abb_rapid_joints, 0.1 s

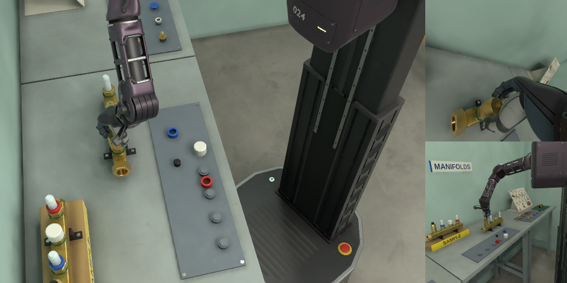R joints 84 27 -137 88 62 -72 154, 484 -235 114, -1 0 -100, 25 -97 -1, 40, tips 12 13 104, 20 66 105, 5 66 105, -8 34 51, -18 33 45. Torso joints 849. Base. Camera 786 498 1123, -38 -46 -80, -77 63 0
MoveAbsJ [84.4,27.0,-136.7,87.5,62.0,-72.4,153.6], vmax, fine, tool0;
g_MoveTo 40.4;
Set_thumb [12.3,12.7,104.5];
Set_index [20.0,65.6,105.5];
Set_middle [4.8,65.9,105.3];
Set_ring [-8.1,33.8,50.9];
Set_little [-18.3,33.4,45.4];
Set_torso [849.3];
Set_base [0.0,0.0,0.0];

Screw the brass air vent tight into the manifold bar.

MoveAbsJ [81.6,36.8,-132.1,97.4,38.4,-68.5,137.6], vmax, fine, tool0;
Set_thumb [12.8,12.8,104.5];
Set_index [20.0,66.1,105.5];
Set_middle [5.3,65.6,105.3];
Set_ring [-8.1,33.7,52.7];
Set_little [-18.1,33.2,49.0];
Set_base [-0.1,0.0,0.0];
